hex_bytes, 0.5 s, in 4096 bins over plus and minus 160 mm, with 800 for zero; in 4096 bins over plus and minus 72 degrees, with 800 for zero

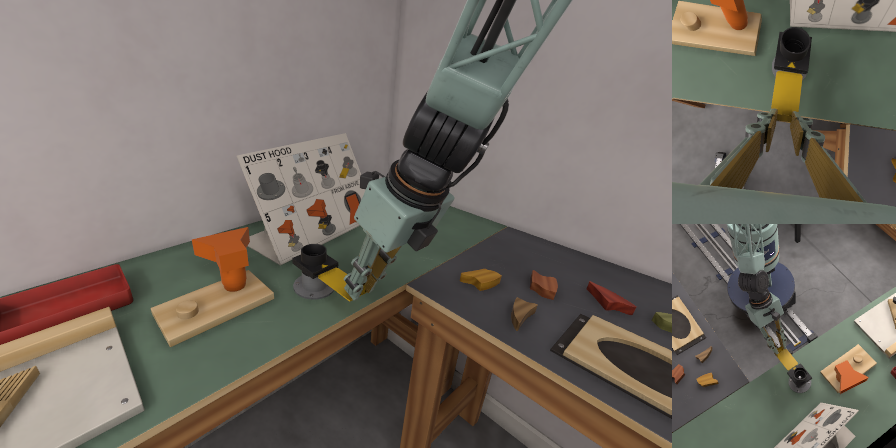R 54 389 542, -26 92 30, 77 0 64, 27. Camera 487, 0 44 90, 100 -1 0

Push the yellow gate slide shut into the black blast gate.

866811821800800800FFF
